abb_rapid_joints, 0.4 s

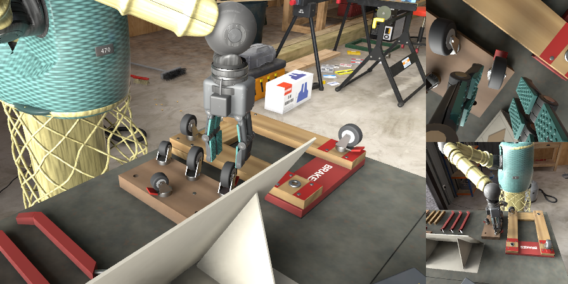R joints 122 30 49 97 -62 -66 -57, 780 -127 129, 0 1 -100, 95 30 0, 47. Torso joints 541. Base. Camera 1219 -650 509, -60 65 -47, 74 68 0
MoveAbsJ [122.3,29.9,49.5,96.9,-62.2,-66.0,-56.6], vmax, fine, tool0;
g_MoveTo 46.6;
Set_torso [541.3];
Set_base [0.0,0.0,0.0];

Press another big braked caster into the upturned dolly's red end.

MoveAbsJ [122.1,30.2,49.3,97.0,-62.5,-66.4,-58.6], vmax, fine, tool0;
Set_base [-0.1,0.0,0.0];
